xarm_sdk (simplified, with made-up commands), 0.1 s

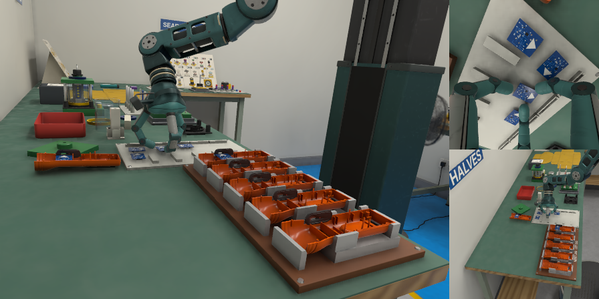R 406 -113 5, 0 0 -100, 17 -99 0, 40, tips 0 -29 137, 25 14 137, -25 14 137. Base. Camera 537 634 225, -35 -90 -27, -94 34 8
arm.set_servo_cartesian([406.0, -112.9, 5.1, 180.0, 0.2, 9.7])
arm.set_gripper_position(233)
arm.move_thumb(0.0, -28.5, 136.5)
arm.move_index(24.8, 14.3, 137.0)
arm.move_middle(-24.7, 14.3, 136.8)
base.move(0.0, 0.0, 0.0)

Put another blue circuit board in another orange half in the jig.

arm.set_servo_cartesian([405.7, -113.4, 1.5, 180.0, 0.1, 9.7])
arm.set_gripper_position(232)
arm.move_thumb(0.0, -28.2, 137.2)
arm.move_index(25.0, 14.3, 136.9)
arm.move_middle(-24.9, 14.2, 136.7)
